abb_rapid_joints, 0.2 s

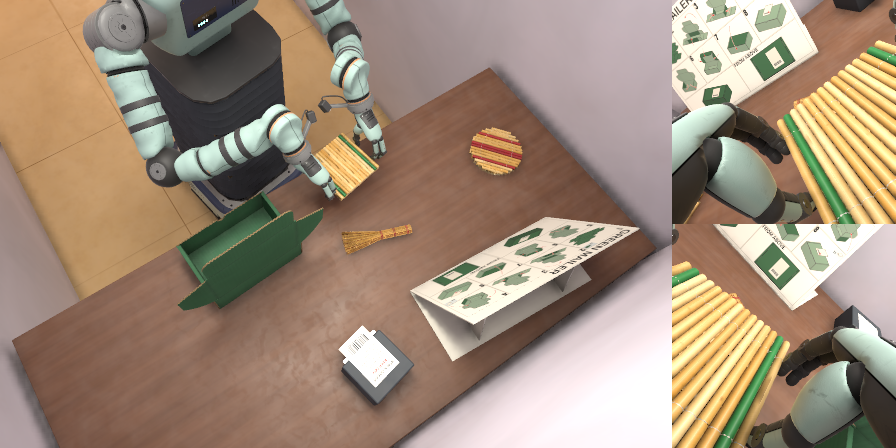R joints 54 29 -37 104 62 -112 97, 550 -71 906, 0 14 -99, 100 -6 -1, 50, tips 12 8 105, 17 70 106, 4 70 105. L joints 46 12 -21 104 51 -120 83, 550 71 907, 1 -14 -99, -100 -6 0, 39, tips 12 -16 104, 16 -67 105, 4 -67 104. Torso joints 227. Base. Camera 958 -457 2051, -25 28 -93, 68 73 3
T_ROB_R: MoveAbsJ [53.8,28.8,-36.5,104.3,62.0,-111.6,96.8], vmax, fine, tool0;
T_ROB_R: g_MoveTo 49.6;
T_ROB_R: Set_thumb [11.9,7.9,104.7];
T_ROB_R: Set_index [17.4,70.0,105.7];
T_ROB_R: Set_middle [3.6,70.2,105.1];
T_ROB_L: MoveAbsJ [45.9,12.3,-20.9,103.6,50.8,-120.4,83.5], vmax, fine, tool0;
T_ROB_L: g_MoveTo 38.8;
T_ROB_L: Set_thumb [11.7,-15.9,104.1];
T_ROB_L: Set_index [15.9,-67.3,104.9];
T_ROB_L: Set_middle [3.6,-67.3,104.4];
Set_torso [226.6];
Set_base [0.0,0.0,0.0];

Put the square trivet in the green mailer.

T_ROB_R: MoveAbsJ [53.3,29.4,-36.1,105.1,62.3,-110.9,96.3], vmax, fine, tool0;
T_ROB_R: g_MoveTo 33.7;
T_ROB_R: Set_thumb [13.4,19.2,103.8];
T_ROB_R: Set_index [17.7,64.0,104.7];
T_ROB_R: Set_middle [3.6,67.1,105.1];
T_ROB_L: MoveAbsJ [46.4,11.6,-21.5,103.3,50.7,-120.8,83.8], vmax, fine, tool0;
T_ROB_L: g_MoveTo 39.6;
T_ROB_L: Set_thumb [12.6,-14.6,104.1];
T_ROB_L: Set_index [17.9,-66.5,105.0];
T_ROB_L: Set_middle [3.6,-68.6,104.5];
Set_base [-4.5,-23.0,-1.0];
